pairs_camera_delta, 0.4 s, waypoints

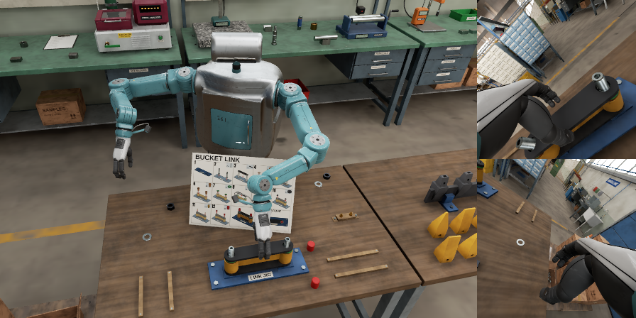R -455 45 1411, -2 79 61, -23 60 -77, 57, tips 15 11 124, 24 83 126, 7 83 125. L 75 305 1210, -3 79 61, -23 -60 77, 63, tips 15 -8 124, 24 -85 126, 6 -86 125. Base. Camera 1118, 2 -79 -62

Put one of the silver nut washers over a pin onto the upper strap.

R: position x=+0 y=+0 z=+0 grip=-1 thumb thumb_x=+0 thumb_y=+0 thumb_z=+0 index index_x=+0 index_y=+0 index_z=+0 middle middle_x=+0 middle_y=+1 middle_z=+1 | L: position x=+0 y=-14 z=-10 thumb thumb_x=+0 thumb_y=+0 thumb_z=+0 index index_x=+0 index_y=+0 index_z=+0 middle middle_x=+0 middle_y=+0 middle_z=+0 | base forward=+0 left=+0 turn_left=+0.0
